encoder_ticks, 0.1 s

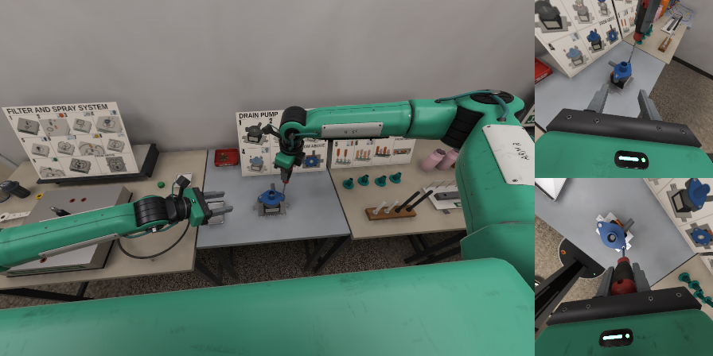R joints 88 34 -101 107 -97 78 20, 538 -113 1096, 1 0 -100, 81 -58 1, 33. L joints 53 62 -89 127 -140 17 20, 460 103 1071, 38 -78 -50, -89 -45 2, 55. Torso joints 838. Base. Head -5 53. Camera 129 -6 1621, 60 -6 -80, -9 -100 0
3045,2435,898,3269,950,2938,2274,33,2653,2749,1036,3494,451,2240,2274,55,838,0,0,2048,1987,2648

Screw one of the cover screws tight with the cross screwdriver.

3029,2437,914,3269,943,2948,2586,0,2655,2749,1035,3494,452,2240,2273,55,838,0,0,2048,1985,2646
